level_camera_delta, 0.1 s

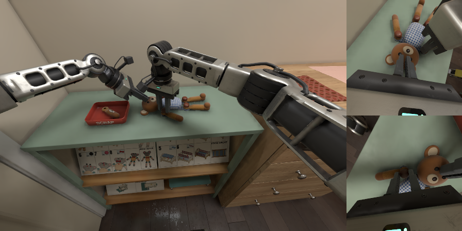R -38 333 410, 0 100 0, -88 0 48, 24. L -121 315 454, 63 74 24, 35 0 -94, 6. Base. Camera 371, 0 68 74, 100 0 0

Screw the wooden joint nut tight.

R500501501500548500510 L500513500499500502502 B500500500
